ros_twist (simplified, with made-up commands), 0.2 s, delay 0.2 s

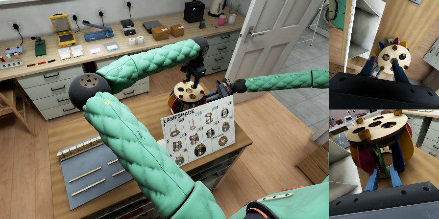R 815 -140 100, 22 84 -50, 97 -25 0, 30. L 763 28 317, 0 0 -100, 97 26 0, 49. Base. Camera 106 410 970, 61 -22 -76, -31 -95 3

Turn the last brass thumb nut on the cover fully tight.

right_twist: {linear: {x: -0.029, y: -0.112, z: 0.100}, angular: {x: 0.00, y: 0.00, z: 0.00}}
right_gripper: {position: 0.041}
left_twist: {linear: {x: 0.000, y: 0.000, z: 0.000}, angular: {x: 0.00, y: 0.00, z: 0.00}}
left_gripper: {position: 0.049}
cmd_vel: {linear: {x: 0.000, y: 0.000}, angular: {z: 0.00}}
